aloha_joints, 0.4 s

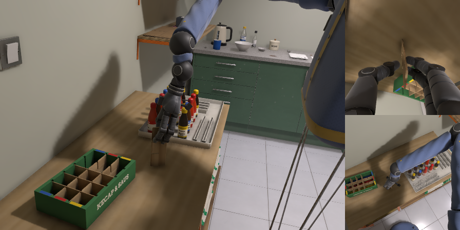R joints 94 37 -126 122 -45 -23 42, 629 -108 127, 21 20 -96, -55 83 6, 12, tips 0 -18 176, 15 16 178, -15 17 178. Torso joints 923. Base. Camera 288 879 663, 26 -88 -39, -95 -31 7
[1.642, 0.644, -2.190, 2.125, -0.784, -0.408, 0.741, 0.08, 0.000, -0.018, 0.176, 0.015, 0.016, 0.178, -0.015, 0.017, 0.178, 0.923, 0.000, 0.000, 0.000]

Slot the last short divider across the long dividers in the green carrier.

[1.461, 0.844, -2.149, 2.214, -0.411, -0.689, 0.331, 0.08, 0.000, -0.017, 0.176, 0.015, 0.016, 0.178, -0.015, 0.016, 0.178, 0.920, 0.000, 0.000, 0.000]
